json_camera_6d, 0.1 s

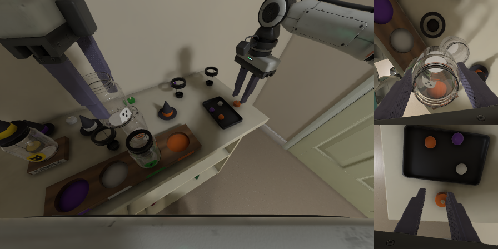R 213 -112 499, 0 61 79, -41 -72 56, 37. L -177 -56 276, 0 60 80, -12 -79 60, 75. Base. Head 0 52. Camera 1308, 0 -61 -79
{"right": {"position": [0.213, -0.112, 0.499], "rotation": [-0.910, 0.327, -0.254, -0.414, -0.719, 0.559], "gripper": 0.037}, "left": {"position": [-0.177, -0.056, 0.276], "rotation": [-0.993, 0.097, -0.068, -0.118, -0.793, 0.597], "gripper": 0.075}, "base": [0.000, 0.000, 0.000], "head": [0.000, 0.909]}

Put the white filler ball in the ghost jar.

{"right": {"position": [0.213, -0.112, 0.499], "rotation": [-0.910, 0.328, -0.253, -0.414, -0.719, 0.558], "gripper": 0.037}, "left": {"position": [-0.179, -0.023, 0.247], "rotation": [-0.963, -0.215, 0.165, 0.271, -0.764, 0.586], "gripper": 0.065}, "base": [0.000, 0.000, 0.000], "head": [-0.002, 0.907]}
